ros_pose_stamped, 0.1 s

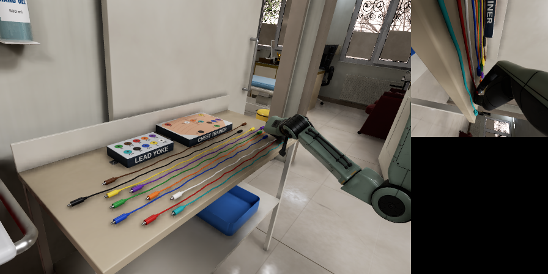R 553 -107 15, 23 -79 -57, 97 20 11, 0, tips 18 44 148, 21 70 151, 8 53 79, -14 49 71. Base. Camera -114 749 424, 76 -52 -40, -53 -85 9
pose: {position: {x: 0.5526, y: -0.1066, z: 0.0155}, orientation: {x: 0.578, y: 0.670, z: -0.253, w: 0.391}}
gripper: {position: 0.0000}
thumb: {thumb_x: 0.0185, thumb_y: 0.0442, thumb_z: 0.1482}
index: {index_x: 0.0214, index_y: 0.0696, index_z: 0.1513}
middle: {middle_x: 0.0080, middle_y: 0.0529, middle_z: 0.0785}
ring: {ring_x: -0.0138, ring_y: 0.0495, ring_z: 0.0708}
base: {forward: 0.0000, left: 0.0000, turn_left: 0.000}

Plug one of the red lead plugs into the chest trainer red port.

pose: {position: {x: 0.5516, y: -0.1068, z: 0.0127}, orientation: {x: 0.577, y: 0.672, z: -0.255, w: 0.389}}
thumb: {thumb_x: 0.0201, thumb_y: 0.0551, thumb_z: 0.1450}
index: {index_x: 0.0243, index_y: 0.0528, index_z: 0.1458}
middle: {middle_x: 0.0080, middle_y: 0.0534, middle_z: 0.0769}
ring: {ring_x: -0.0138, ring_y: 0.0504, ring_z: 0.0683}
